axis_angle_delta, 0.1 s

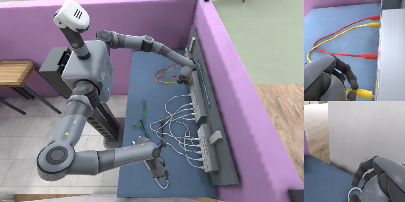R 442 -482 144, 40 11 -91, 9 -99 -8, 6, tips 17 31 108, 25 62 109, 6 44 75, -13 40 66. L 650 176 67, 42 -7 -90, 54 -78 32, 0, tips 13 -37 107, 24 -52 110, 6 -43 69, -13 -41 61. Base. Camera 403 -569 984, -3 53 -85, 100 -1 -4

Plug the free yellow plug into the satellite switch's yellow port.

right position: 0.2 0.0 -0.1; rotation: -0.43 0.90 -0.09 0.1; gripper: 0.6; thumb: 0.0 0.0 0.0; index: 0.0 0.0 0.0; middle: 0.0 -0.1 -0.1; ring: 0.0 0.0 0.0
left position: 0.8 -0.2 0.1; thumb: 0.5 -0.7 -0.4; index: -0.1 1.0 -0.6; middle: 0.0 0.0 0.0; ring: 0.0 -0.1 -0.1
base: 0.0 0.0 0.0
